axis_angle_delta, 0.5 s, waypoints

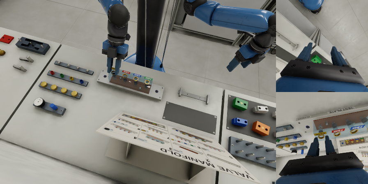R 438 -23 948, 50 0 -87, -1 100 0, 24. L 248 494 967, 0 0 -100, -57 82 0, 64. Base. Camera 783 180 1534, -43 -11 -90, -30 95 3

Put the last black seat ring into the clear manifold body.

right position: 0.0 -0.3 1.0; rotation: -0.03 1.00 0.02 0.5; gripper: 2.4
left position: 0.0 0.0 0.0
base: 0.0 0.0 0.0
